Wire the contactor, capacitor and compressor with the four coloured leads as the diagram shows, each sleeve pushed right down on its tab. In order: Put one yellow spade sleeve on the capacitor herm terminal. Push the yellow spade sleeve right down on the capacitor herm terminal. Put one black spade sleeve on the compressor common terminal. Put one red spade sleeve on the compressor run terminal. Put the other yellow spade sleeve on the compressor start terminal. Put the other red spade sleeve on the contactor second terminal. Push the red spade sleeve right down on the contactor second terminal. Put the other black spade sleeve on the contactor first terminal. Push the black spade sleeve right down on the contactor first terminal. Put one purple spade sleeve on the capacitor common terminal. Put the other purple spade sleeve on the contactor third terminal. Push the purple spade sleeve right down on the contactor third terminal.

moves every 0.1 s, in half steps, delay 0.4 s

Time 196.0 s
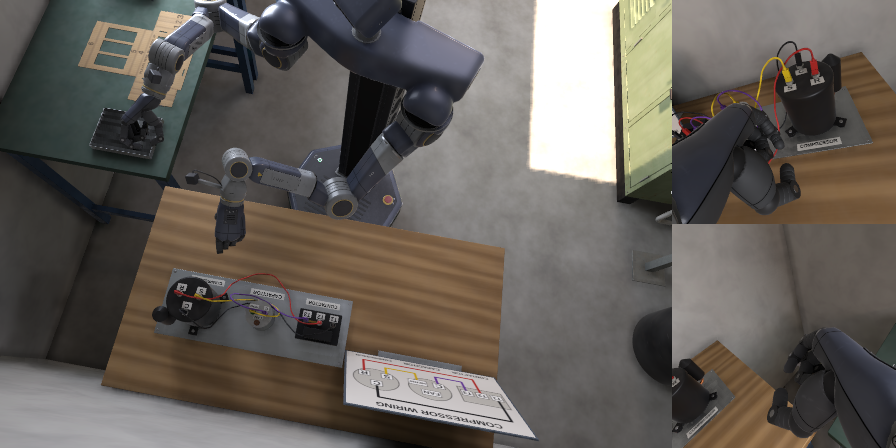C571 R391775390521564426404500472011t517529607i518565608m506544574r490540566l479539560e423777504 L434804340466593488484507599010t518471606i518436608m506456574r490460566l478461559e515796369

L492506511
hold
hold
hold
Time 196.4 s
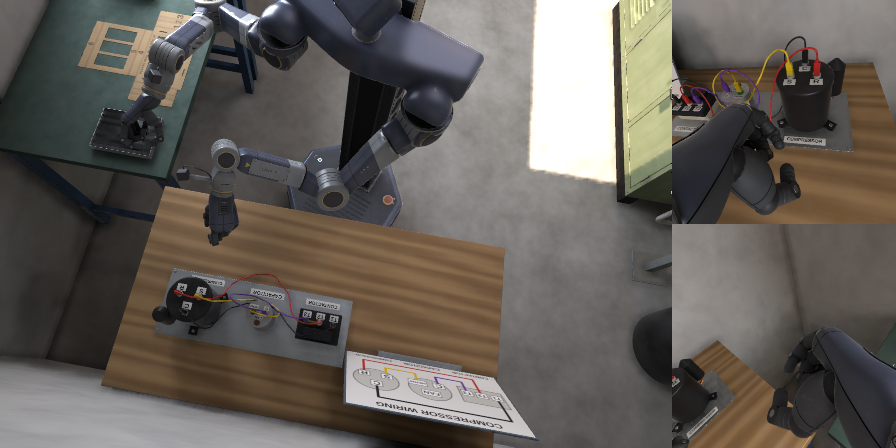C571 R391775390521564426404500472011t517529607i518565608m506544574r490540566l479539560e423777504 L427804345457589485467500594010t518471606i518436608m506456574r490460566l478461559e511794374

hold
L510494498
L520488494499500499500
L531488488494506492500
L538492484491512483500
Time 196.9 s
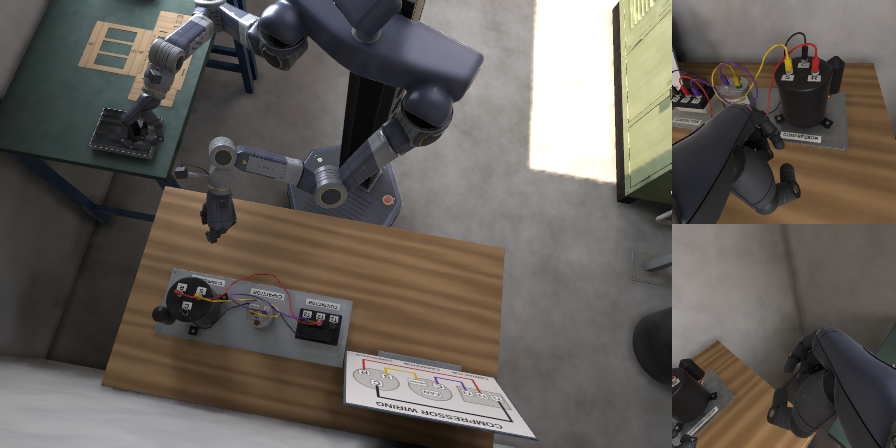C571 R392775390521564426404500472011t517529607i518565608m506544574r490540566l479539560e423777504 L426805345456588484466500594010t518471606i518436608m506456574r490460566l478461559e511794374

L541496484490518479500
L541498484488520475500
L542500482488520475500
L542500482487522476500
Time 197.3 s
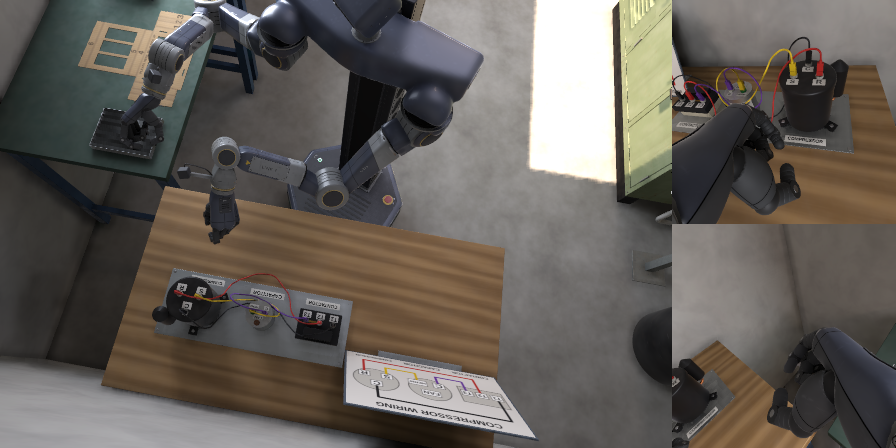C571 R391775390521564426404500472011t517529607i518565608m506544574r490540566l479539560e423777504 L431803343459590483469504595010t518471606i518436608m506456574r490460566l478461559e513796372

L542502482487524476500
L543504483487524476500
L542502482487522476500e535510472
L542502482487522476500
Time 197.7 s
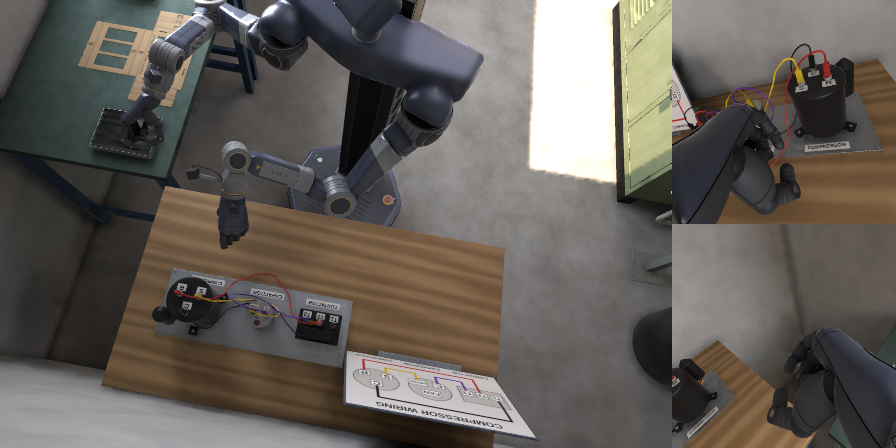C571 R391775390521564426404500472011t517529607i518565608m506544574r490540566l479539560e423777504 L440803339473594480486517598010t518471606i518436608m506456574r490460566l478461559e519799367

L542504482488524478500
L543506483488526478500
L543504483488526478500
L542504482488524478500
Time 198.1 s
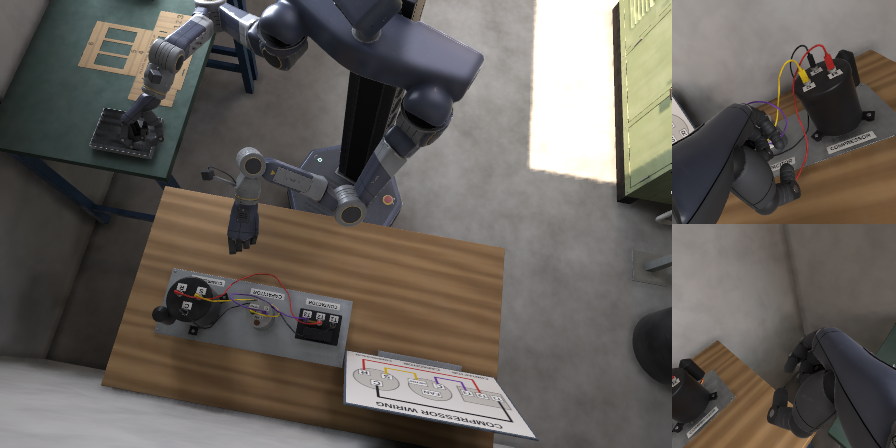C571 R392775390521564426404500472011t517529607i518565608m506544574r490540566l479539560e423778504 L450804334487595473508528596010t518471606i518436608m506456574r490460566l478461559e527802361

L542506482487524479500
L543508483487526479500
L542506482487526479500
L542506482487526479500e556510487
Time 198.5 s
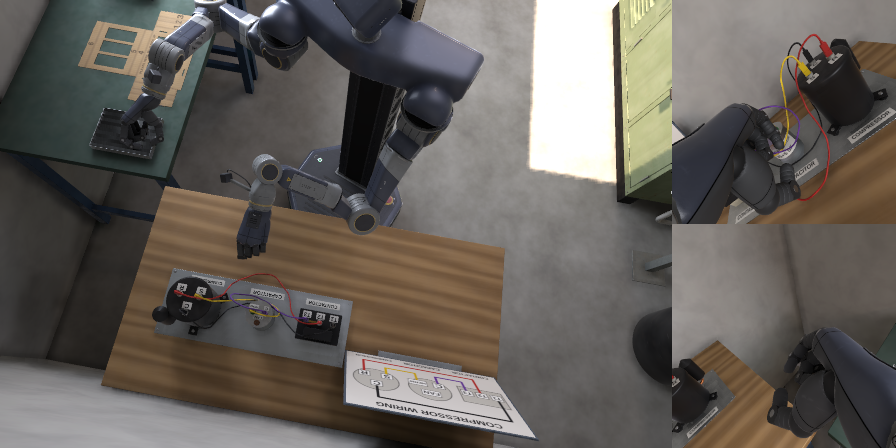C571 R392775390521564426404500472011t517529607i518565608m506544574r490540566l479539560e423778504 L459805330497594466532533589010t518471606i518436608m506456574r490460566l478461559e537806357

L545506482487526479500
L545506482485528481500
L542508482485528481500
L542508482487526482500
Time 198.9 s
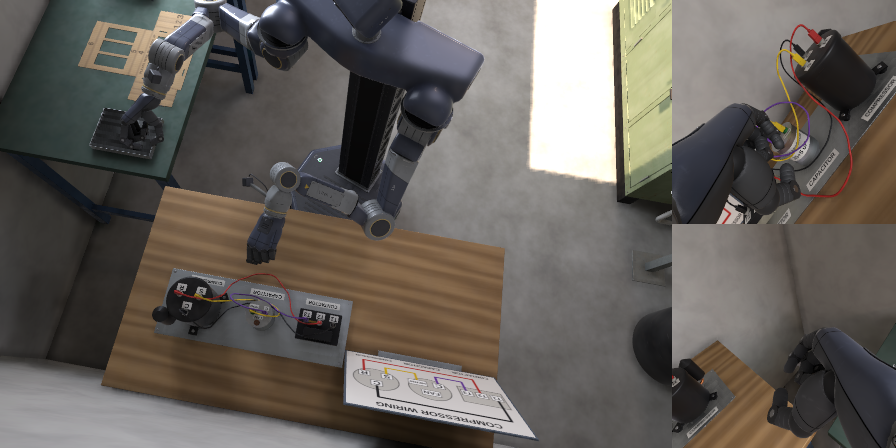C571 R392775390521564426404500472011t517529607i518565608m506544574r490540566l479539560e423777504 L468807326504590456554535577010t518471606i518436608m506456574r490460566l478461559e549809355

L543508483487526482500
L543508483485528481500e567506508
L543508481485528481500e568504510
L543508481485526483500e568504513
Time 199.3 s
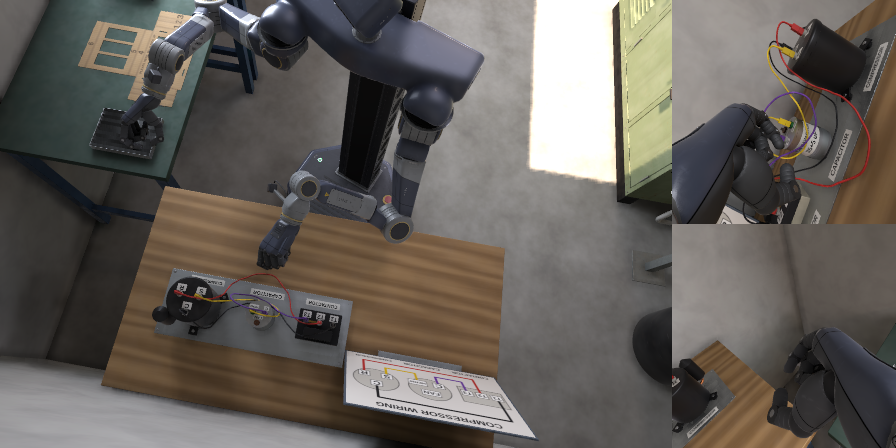C571 R392775390521564426404500472011t517529607i518565608m506544574r490540566l479539560e423778504 L477808321507583445574533559010t518471606i518436608m506456574r490460566l478461559e563813355

L542510482485526483500
L542510482484528482500
L543510481483528483500
L543508481484528485500
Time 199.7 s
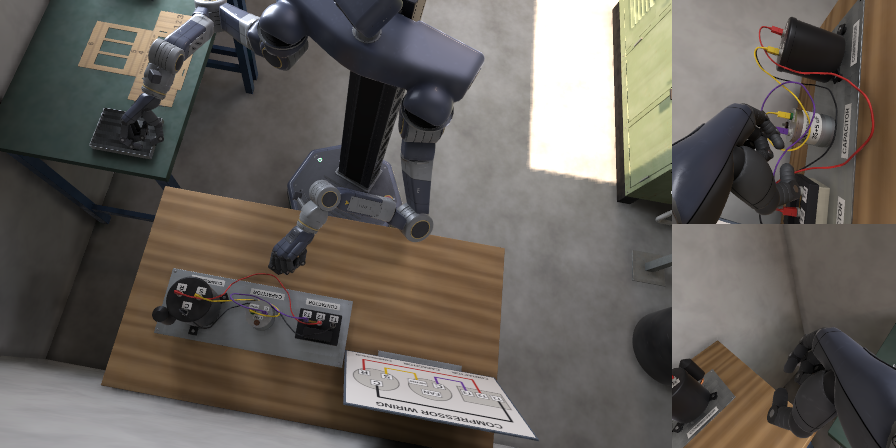C571 R392775390521564426404500472011t517529607i518565608m506544574r490540566l479539560e423778504 L486810316506575434588527539010t518471606i518436608m506456574r490460566l478461559e578814357

L542508479484528485500
L542510479483528483500
L541510478483526483500e573446496
L539510477484524485500e569438491
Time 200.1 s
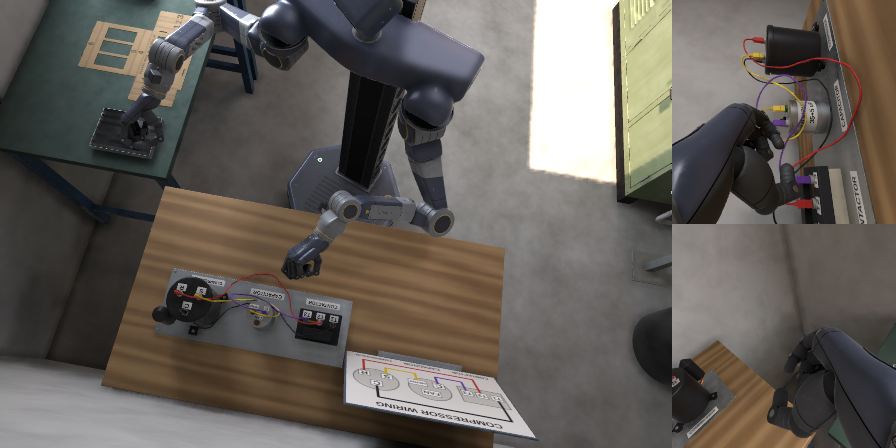C571 R392775390521564426404500472011t517529607i518565608m506544574r490540566l479539560e423778504 L495812312500566424597519516010t518471606i518436608m506456574r490460566l478461559e593812361

L536510477484522488500
L532510478487518490500
L521508481494510494500
L511504486
